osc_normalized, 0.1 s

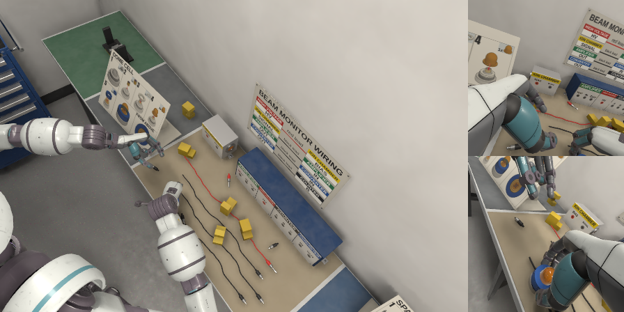R 509 -114 919, -1 1 -100, 96 28 -1, 46, tips 20 23 153, 34 90 154, 9 90 153. L 589 27 1028, -5 -78 -63, -100 7 0, 29, tips 21 -24 153, 22 -92 155, 9 -54 92. Camera 116 -538 2293, 46 20 -86, 53 -85 8

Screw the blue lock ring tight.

[-0.001, -0.002, 0.000, -0.001, 0.004, -0.269, 0.47, 0.000, 0.000, 0.000, 0.000, 0.000, 0.000, 0.000, 0.000, 0.000, 0.000, 0.000, 0.000, 0.000, 0.000, 0.000, 0.50, 0.000, 0.000, 0.000, 0.000, 0.000, 0.000, 0.000, 0.000, 0.000]
